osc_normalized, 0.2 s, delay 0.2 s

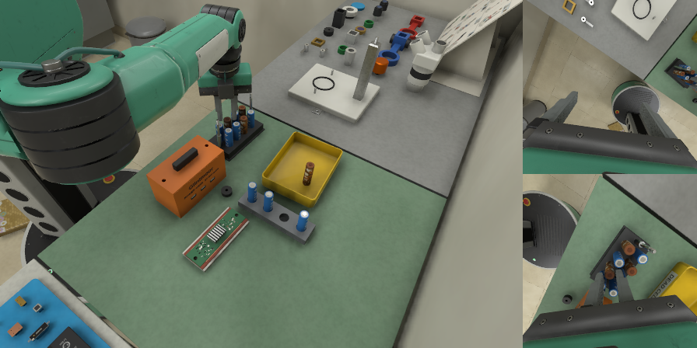R 507 65 83, -1 0 -100, 94 33 -1, 22. L 479 403 305, 0 0 -100, 0 -100 0, 110. Camera 686 -494 582, -10 62 -78, 98 19 3

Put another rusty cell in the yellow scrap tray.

[0.000, 0.000, -0.014, 0.000, 0.000, 0.000, 0.60, 0.000, 0.000, 0.000, 0.000, 0.000, 0.000, -1.00]
